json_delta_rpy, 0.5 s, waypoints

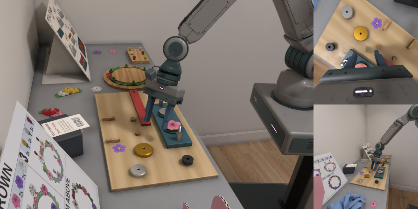R 574 191 74, 21 26 -94, 79 -61 0, 53. Camera 639 969 586, -7 -86 -50, -100 4 7

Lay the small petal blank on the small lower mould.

{"arm": {"position": {"x": 87.2, "y": 51.2, "z": -7.2}, "rotation": {"roll": 0.3, "pitch": -0.5, "yaw": 41.7}, "grip": 0.45}}
